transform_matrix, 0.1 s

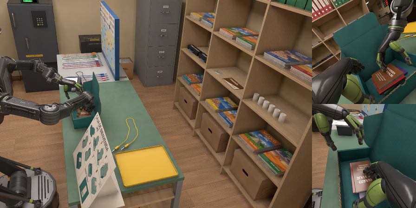R 499 -44 920, -41 19 -89, 59 80 -11, 81, tips 15 -1 125, 21 94 126, 4 94 126, -12 90 122, -27 95 107. L 472 81 980, 29 -24 -93, -92 18 -33, 80, tips 15 1 124, 21 -94 125, 4 -94 125, -13 -94 122, -28 -96 107. Base. Camera 372 -1544 1899, 34 78 -52, 93 -36 7
right matrix: -0.692 0.595 -0.409 0.499 0.574 0.797 0.187 -0.044 0.437 -0.105 -0.893 0.920; gripper: 0.081; thumb: 0.015 -0.001 0.125; index: 0.021 0.094 0.126; middle: 0.004 0.094 0.126; ring: -0.012 0.090 0.122; little: -0.027 0.095 0.107
left matrix: -0.252 -0.925 0.286 0.472 -0.952 0.184 -0.244 0.081 0.173 -0.334 -0.927 0.980; gripper: 0.080; thumb: 0.015 0.001 0.124; index: 0.021 -0.094 0.125; middle: 0.004 -0.094 0.125; ring: -0.013 -0.094 0.122; little: -0.028 -0.096 0.107
base: 0.000 0.000 0.000

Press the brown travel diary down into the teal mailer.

right matrix: -0.677 0.590 -0.440 0.494 0.585 0.794 0.164 -0.047 0.446 -0.146 -0.883 0.910; gripper: 0.080; middle: 0.004 0.094 0.125; ring: -0.016 0.087 0.124
left matrix: -0.252 -0.925 0.285 0.473 -0.952 0.184 -0.244 0.081 0.173 -0.333 -0.927 0.980; thumb: 0.015 0.001 0.125; index: 0.021 -0.095 0.125; ring: -0.013 -0.095 0.122
